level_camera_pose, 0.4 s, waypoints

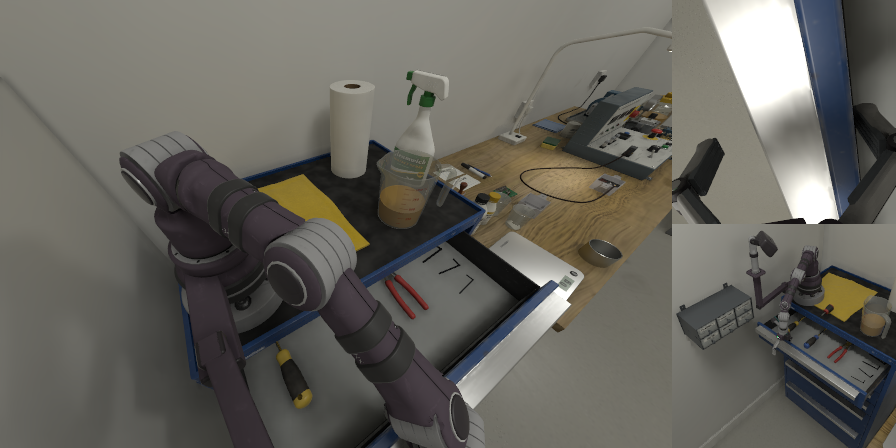R 110 447 -13, 5 99 -9, -52 10 85, 92. Camera 511, 0 72 70, 100 0 0
R528612247505599491448510585092

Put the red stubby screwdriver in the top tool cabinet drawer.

R524594258504600494435508576092
